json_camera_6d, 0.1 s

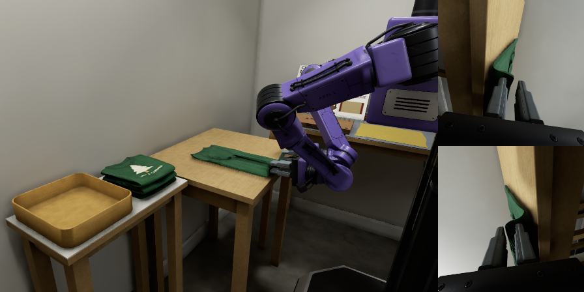R 259 38 1056, -93 -3 38, 9 96 27, 18. L 197 74 952, -79 -10 61, -8 -96 -27, 18. Base. Camera 1149, 4 -94 -34
{"right": {"position": [0.259, 0.038, 1.056], "rotation": [0.369, -0.285, 0.885, 0.085, 0.958, 0.273], "gripper": 0.018}, "left": {"position": [0.197, 0.074, 0.952], "rotation": [-0.609, 0.265, -0.748, -0.084, -0.959, -0.272], "gripper": 0.018}, "base": [0.000, 0.000, 0.000]}

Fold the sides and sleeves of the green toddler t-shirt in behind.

{"right": {"position": [0.259, 0.038, 1.056], "rotation": [0.368, -0.285, 0.885, 0.084, 0.958, 0.273], "gripper": 0.015}, "left": {"position": [0.197, 0.074, 0.951], "rotation": [-0.609, 0.266, -0.747, -0.085, -0.959, -0.272], "gripper": 0.015}, "base": [0.000, 0.000, -0.001]}
